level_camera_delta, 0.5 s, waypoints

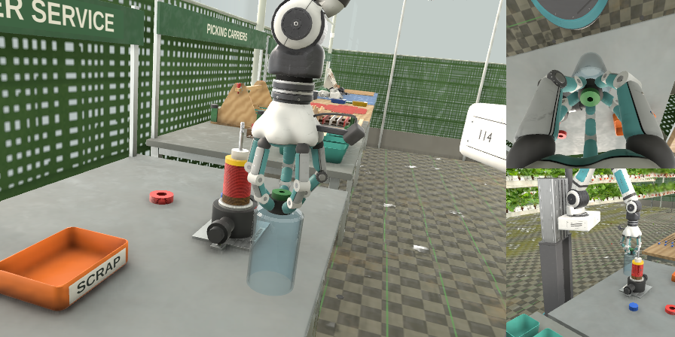R 62 207 591, 0 100 0, -100 0 -10, 32, tips 0 -24 145, 24 -8 146, 14 19 145, -14 19 145, -24 -8 146. Base. Camera 353, 2 27 96, 100 -9 0

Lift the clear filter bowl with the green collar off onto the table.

R500499500501503500504t500498500i501500500m501502500r499502500l498499501
